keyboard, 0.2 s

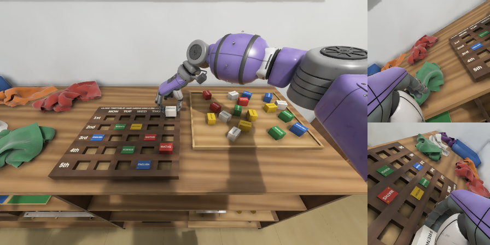R -53 329 415, 0 100 -1, -100 0 0, 37, tips 15 20 124, 23 72 126, 6 72 125, -10 43 56. L -499 214 16, 0 100 0, 18 0 -98, 96, tips 15 12 123, 21 -106 124, 4 -106 125, -13 -107 122. Base. Head -10 44. Camera 1206, 0 70 71, 100 0 0

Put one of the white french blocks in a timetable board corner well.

R> a7 f10 w2 x15
